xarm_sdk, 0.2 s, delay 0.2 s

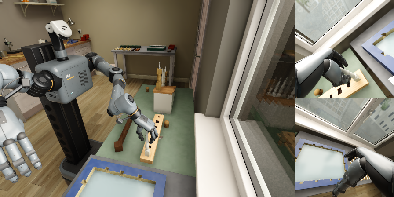R 471 -546 383, 0 0 -100, 91 -42 0, 96, tips 17 -13 122, 29 106 123, 6 107 125, -18 107 121. L 673 -182 150, 0 -1 -100, -100 -9 0, 28, tips 17 -25 123, 26 -69 125, 6 -69 125, -13 -41 67. Base. Camera 872 -683 703, -30 81 -50, 94 34 -2
right.set_servo_cartesian([471.4, -546.4, 382.6, 179.8, -0.2, 65.0])
right.set_gripper_position(850)
right.move_thumb(16.9, -12.8, 121.9)
right.move_index(29.1, 106.0, 123.5)
right.move_middle(5.6, 107.0, 124.6)
right.move_ring(-18.0, 106.9, 121.1)
left.set_servo_cartesian([673.3, -182.3, 149.9, 179.8, -0.4, -84.7])
left.set_gripper_position(250)
left.move_thumb(17.1, -24.6, 123.3)
left.move_index(25.5, -69.3, 124.7)
left.move_middle(5.6, -69.3, 124.6)
left.move_ring(-13.1, -40.6, 66.5)
base.move(0.0, 0.0, 0.0)

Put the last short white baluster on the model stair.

right.set_servo_cartesian([471.3, -546.3, 382.7, 179.8, -0.2, 65.0])
right.move_thumb(16.8, -12.7, 121.9)
right.move_index(29.1, 105.9, 123.5)
right.move_ring(-18.0, 106.8, 121.1)
left.set_servo_cartesian([673.4, -181.2, 150.7, 179.8, -0.4, -84.7])
left.set_gripper_position(141)
left.move_thumb(17.1, -29.7, 123.3)
left.move_index(24.2, -60.8, 124.8)
left.move_middle(5.6, -60.7, 124.7)
left.move_ring(-13.3, -40.6, 66.2)
base.move(-0.1, 0.0, 0.0)
